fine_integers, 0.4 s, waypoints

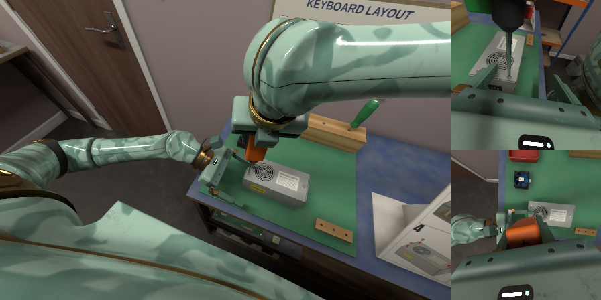R 376 53 1059, 33 11 -94, 30 -95 -1, 42. L 336 49 904, 1 -92 -39, -100 0 -5, 110. Base. Camera 135 27 1348, 52 22 -82, 39 -92 0
37629,5255,105935,-30030,-4563,-5287,4190,33575,4935,90380,14820,-15341,10306,11000,0,0,0

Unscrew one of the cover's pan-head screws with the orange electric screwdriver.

37825,5217,105178,-30047,-4583,-5185,3195,33520,5047,89642,15105,-15157,9751,11000,9,-15,1
